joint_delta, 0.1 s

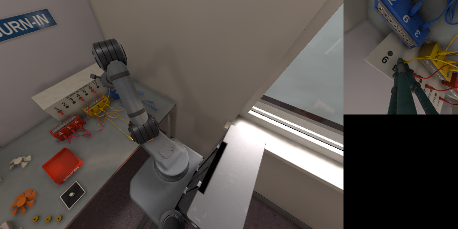R joints 8 16 32 115 128 29 -70, 759 -165 154, 80 -3 -60, -60 2 -80, 14. Torso joints 703. Base. Camera -21 110 727, 34 -47 -82, -82 -58 0

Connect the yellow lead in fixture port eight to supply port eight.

R500492519469501494510486 B500500500
